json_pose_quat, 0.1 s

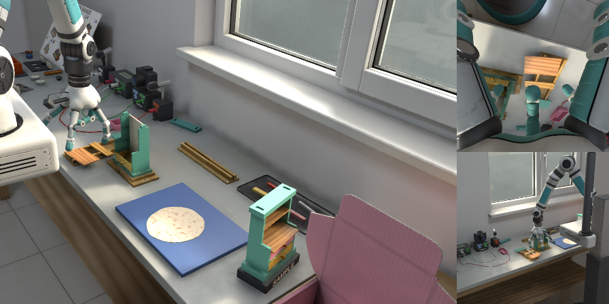R 341 268 875, -3 0 -100, 61 80 -2, 125, tips 0 -120 127, 111 -36 130, 41 56 147, 13 -17 94, -66 -22 147. Base. Camera -51 -873 1461, 56 68 -47, 80 -60 7
{"arm": {"position": [0.341, 0.268, 0.875], "rotation": [0.015, -0.320, -0.947, 0.007], "gripper": 0.125, "thumb": [0.000, -0.120, 0.127], "index": [0.111, -0.036, 0.130], "middle": [0.041, 0.056, 0.147], "ring": [0.013, -0.017, 0.094], "little": [-0.066, -0.022, 0.147]}, "base": [0.000, 0.000, 0.000]}

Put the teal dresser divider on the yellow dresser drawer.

{"arm": {"position": [0.371, 0.307, 0.883], "rotation": [0.025, -0.353, -0.935, 0.011], "gripper": 0.126, "thumb": [0.000, -0.122, 0.125], "middle": [0.041, 0.057, 0.147], "ring": [0.013, -0.017, 0.093], "little": [-0.067, -0.022, 0.147]}}
